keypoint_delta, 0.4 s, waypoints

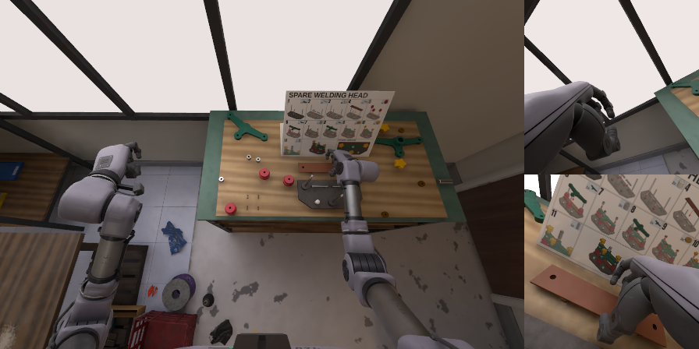R 304 808 360, -20 98 1, 4 0 100, 33, tips 15 12 115, 24 78 112, 5 43 74, -11 40 66, -27 38 59. L -379 542 255, -7 94 33, 19 34 -92, 4, tips 15 -32 108, 22 -60 109, 5 -44 74, -11 -40 66, -27 -38 59. Base. Head 0 69. Camera 854, 0 93 36, 100 0 0

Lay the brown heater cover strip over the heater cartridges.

R500508500500501495500501504t500501497i500502500m500500499r500500500l500500499 L500500500499499504501502496t500500500i500500500m500500500r500500500l500500500 B500500500
